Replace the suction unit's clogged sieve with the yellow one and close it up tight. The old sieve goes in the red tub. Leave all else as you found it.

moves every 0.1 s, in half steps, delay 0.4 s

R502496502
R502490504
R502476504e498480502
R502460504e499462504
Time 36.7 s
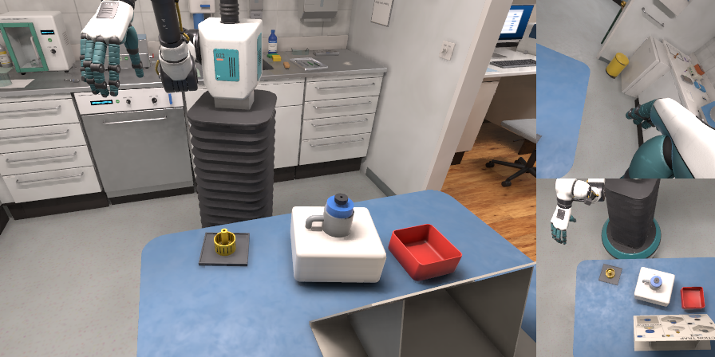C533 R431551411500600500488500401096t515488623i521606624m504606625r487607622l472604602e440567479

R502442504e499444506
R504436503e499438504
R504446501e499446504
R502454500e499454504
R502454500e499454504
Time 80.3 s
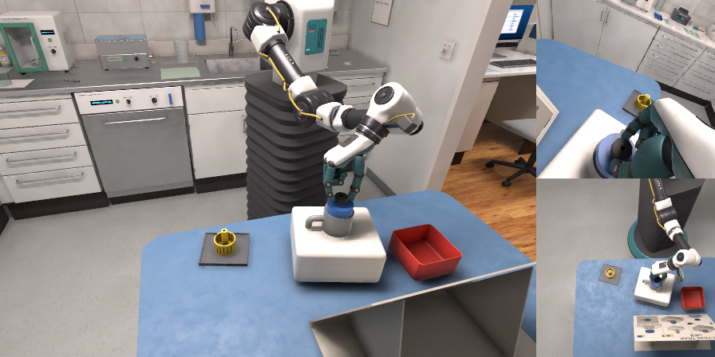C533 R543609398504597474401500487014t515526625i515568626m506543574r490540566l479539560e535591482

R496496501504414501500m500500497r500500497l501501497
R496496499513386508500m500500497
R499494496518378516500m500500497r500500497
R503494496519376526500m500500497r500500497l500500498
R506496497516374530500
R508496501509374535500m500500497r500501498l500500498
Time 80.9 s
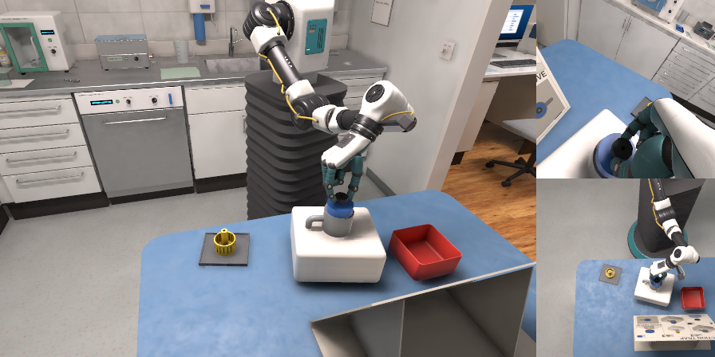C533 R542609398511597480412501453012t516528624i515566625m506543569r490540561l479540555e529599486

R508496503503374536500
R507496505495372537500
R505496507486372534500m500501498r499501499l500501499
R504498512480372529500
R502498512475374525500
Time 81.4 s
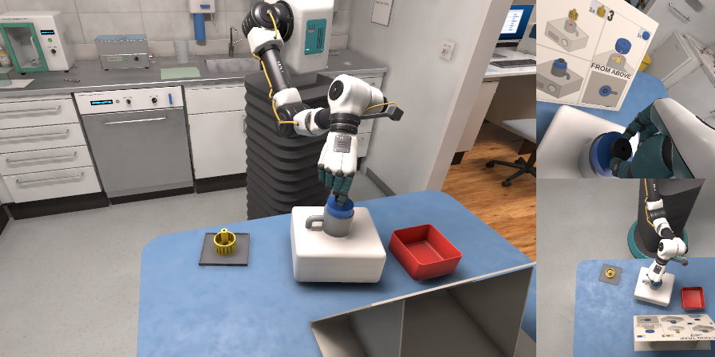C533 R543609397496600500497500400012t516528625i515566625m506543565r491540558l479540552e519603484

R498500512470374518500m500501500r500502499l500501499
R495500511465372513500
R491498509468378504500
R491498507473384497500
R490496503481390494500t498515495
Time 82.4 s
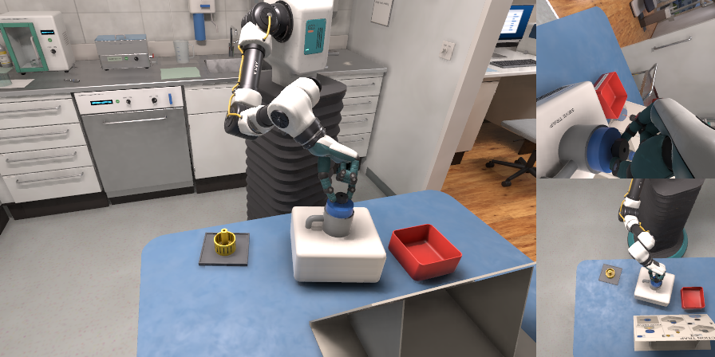C533 R542609398523584451590501543012t516528624i515566625m506545563r490543556l478542551e483596474

hold
hold
R502492504500502500500t498507498i501493498
R503492506500512500500t500501500i500501500
R505494507500542500500t500498500i500502500
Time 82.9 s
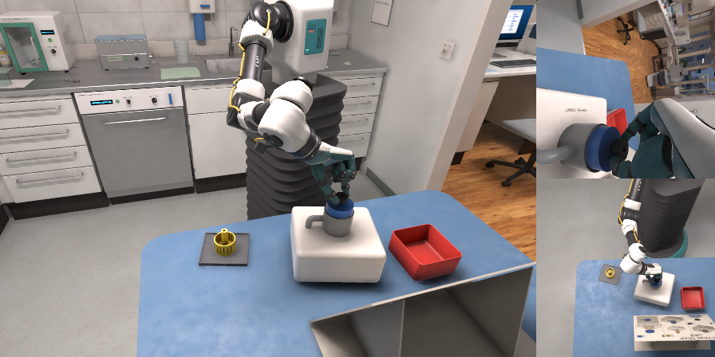C533 R542609398540584463568500573012t517528624i515566625m506545563r490543556l478542551e487590468

R507496509500576500500t500497500i500505500
R509498509504598501500t500497500i500504500
R511496507513606504500t500498500
R512496500523610503500i500502500
R511496494530618498500t499499500i500501500m500499505r500499502l500499501
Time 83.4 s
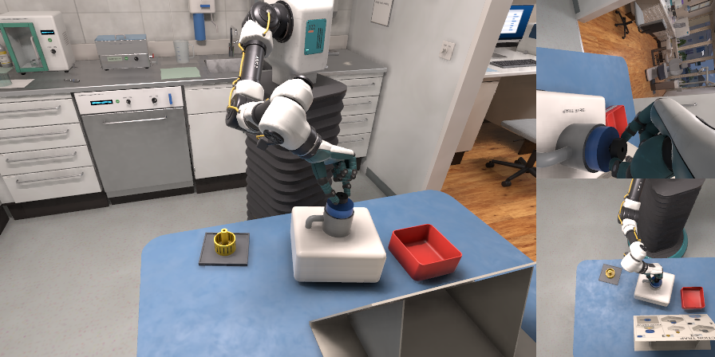C533 R542609398533584457580500561016t517526624i515568625m506545563r490543556l478542551e483595473

R509498493533624494500t499499500m500498507r500498506l501498505
R505496493533628488500t499499500m500498508r500498505l500498504
R499498494530628482500m500500505l501499506
R498496496523628475500m500500504r500500502
R496498497516628472500r500500502l501500504
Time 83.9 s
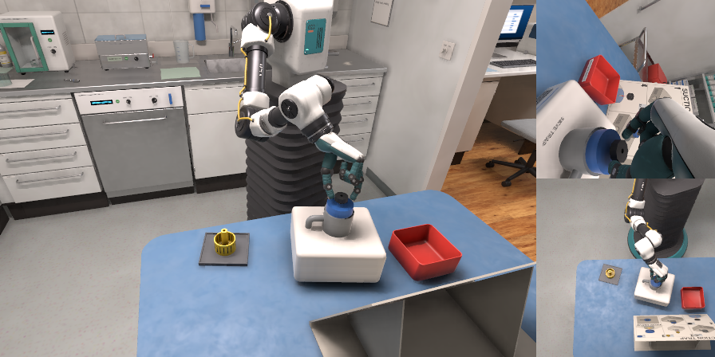C533 R543609398491592461597499474020t516523624i515572625m506544566r490542557l478541551e500605482

R494498499510628468500m500500502r500500502l500500502
R494498501504628467500r500500502
R495498505496626466500r500500502
R495500507490626469500r500500502
R495502509482626472500
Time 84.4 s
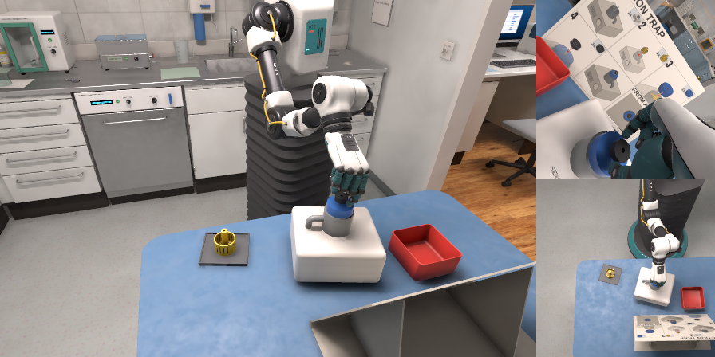C533 R543609397490599497525499403020t516522624i515572625m506543573r490541563l479539559e518603484

R497500510479624479500
R501500510482622488500
R505498507489612495500
R503496506496576501500
R501496506498534500500
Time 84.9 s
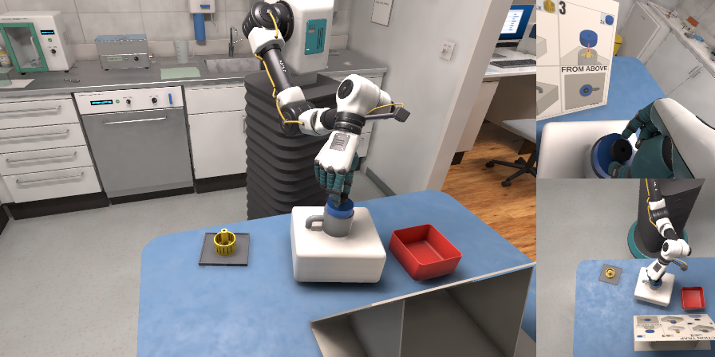C533 R542609397513598487428500431020t516522624i515572625m506543574r490541565l478539559e528600486

hold
R499496504500500500500
hold
hold
hold
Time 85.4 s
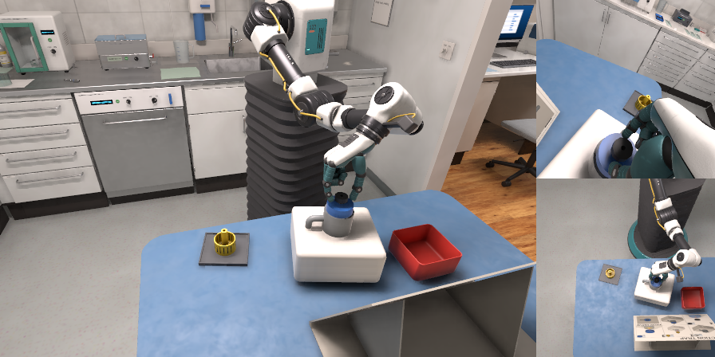C533 R543609397503597474401500487020t516522624i515572625m506543574r490541566l479539559e535591482

Rt500505500i500495500
hold
Ri500495500
Rt500504500i500495500
Rt499499500i500494500
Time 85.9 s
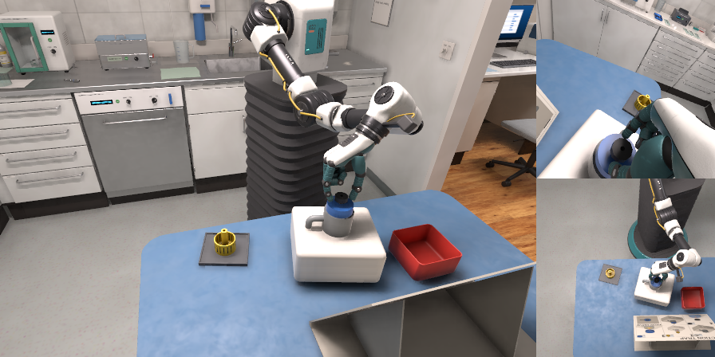C533 R543609397503597474401500487019t516523624i515571626m506543574r490541566l479539559e535590482

Rt499504499i500495499
R501498504t500510497i501490497m500500497r500500498l500500498
Rt501515496i502487496r500500497l501500497
R501498504500476500500i502487496m500500497
R498496502504434501500t501515496i502486496m500500497r500500497l501501498
R496496501509396505500m500500497r500500497l501500498
R498496498516380512500m500500497l500500498
